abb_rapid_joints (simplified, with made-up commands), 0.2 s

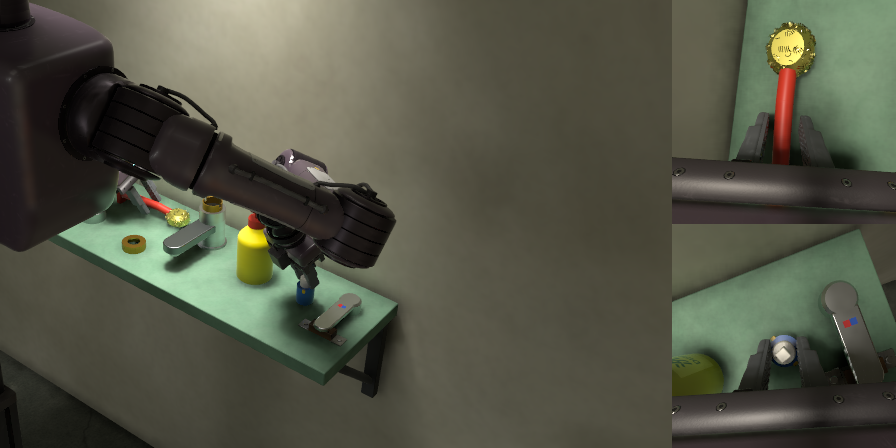R joints 52 54 -79 106 -60 -47 -37, 482 -232 56, 40 -12 -91, -28 -96 0, 25. L joints 44 55 -70 93 -44 -18 -160, 519 208 26, 33 -29 -90, -94 -7 -33, 30. Torso joints 848. Base. Camera -604 -906 971, 74 42 -53, 55 -83 9
T_ROB_R: MoveAbsJ [52.0,53.7,-78.7,106.3,-59.8,-47.5,-36.9], v10, fine, tool0;
T_ROB_R: g_MoveTo 25.3;
T_ROB_L: MoveAbsJ [43.7,55.0,-69.8,93.1,-43.8,-17.6,-159.8], v10, fine, tool0;
T_ROB_L: g_MoveTo 30.3;
Set_torso [848.1];
Set_base [0.0,0.0,0.0];

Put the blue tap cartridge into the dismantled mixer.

T_ROB_R: MoveAbsJ [52.0,53.8,-78.7,106.4,-59.8,-47.5,-36.9], v10, fine, tool0;
T_ROB_R: g_MoveTo 10.7;
Set_base [-0.2,0.0,0.0];
